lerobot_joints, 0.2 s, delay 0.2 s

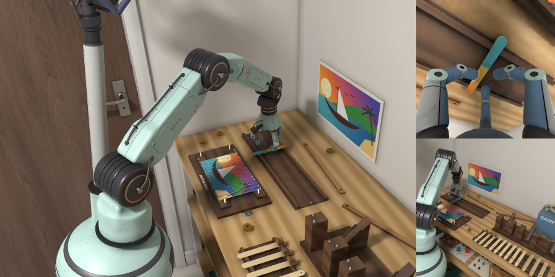R joints -30 44 74 -6 53 -57, 504 305 809, 0 0 -100, -1 100 0, 30, tips 0 -23 133, 20 12 132, -20 11 132. Torso joints 201. Base. Camera -3 -901 1691, 19 82 -54, 95 -28 -10
{"j1.pos": -29.8, "j2.pos": 44.2, "j3.pos": 74.0, "j4.pos": -6.3, "j5.pos": 52.9, "j6.pos": -57.1, "grip.pos": 21, "thumb_x.pos": 0.0, "thumb_y.pos": -23.1, "thumb_z.pos": 132.8, "index_x.pos": 20.1, "index_y.pos": 11.8, "index_z.pos": 132.4, "middle_x.pos": -20.1, "middle_y.pos": 11.4, "middle_z.pos": 132.5, "t1.pos": 200.7, "forward.pos": 0.0, "left.pos": 0.0, "turn_left.pos": 0.0}

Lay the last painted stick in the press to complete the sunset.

{"j1.pos": -29.7, "j2.pos": 45.1, "j3.pos": 74.2, "j4.pos": -6.4, "j5.pos": 51.7, "j6.pos": -57.1, "grip.pos": 22, "thumb_x.pos": 0.0, "thumb_y.pos": -22.6, "thumb_z.pos": 132.4, "index_x.pos": 20.1, "index_y.pos": 11.3, "index_z.pos": 132.4, "middle_x.pos": -19.9, "middle_y.pos": 11.2, "middle_z.pos": 132.3, "t1.pos": 200.7, "forward.pos": 0.1, "left.pos": 0.0, "turn_left.pos": 0.0}
